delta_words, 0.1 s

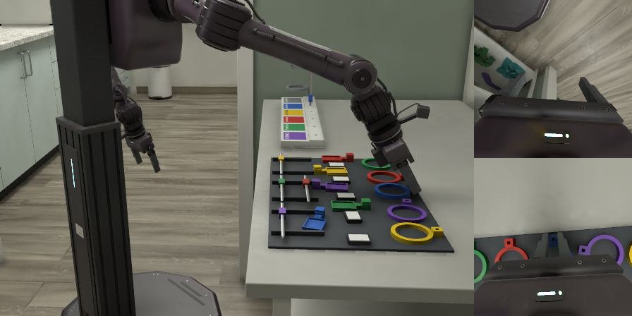R 379 455 1110, 50 87 -3, -7 0 -100, 17. L -327 667 1852, 22 96 19, -65 0 76, 110. Base. Camera 1305, 0 33 94, 100 1 0

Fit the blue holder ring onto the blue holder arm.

R up 20 away 13 close 17 L right 0 B500500500
